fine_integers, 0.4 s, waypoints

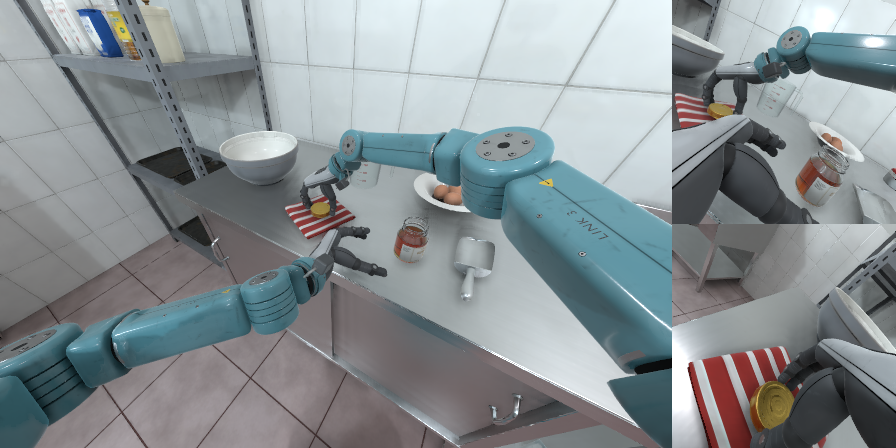R 688 -93 931, 1 1 -100, 65 76 1, 63, tips 15 3 124, 20 80 125, 4 81 125. L 453 -161 981, -3 -94 -34, -100 3 0, 93, tips 15 7 124, 21 -101 126, 4 -101 126. Camera 169 -20 1320, 73 -18 -66, -23 -97 0
68755,-9312,93081,10902,29433,127,6293,1533,283,12424,2034,8013,12547,402,8139,12518,45295,-16109,98086,14360,-14846,10073,9349,1528,742,12420,2146,-10098,12578,401,-10117,12571

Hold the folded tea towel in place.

68667,-9296,93266,10879,29465,12,8479,1536,-136,12425,2132,9687,12453,401,10131,12406,45306,-16112,98079,14362,-14842,10070,9343,1521,743,12418,2137,-10120,12606,400,-10095,12573
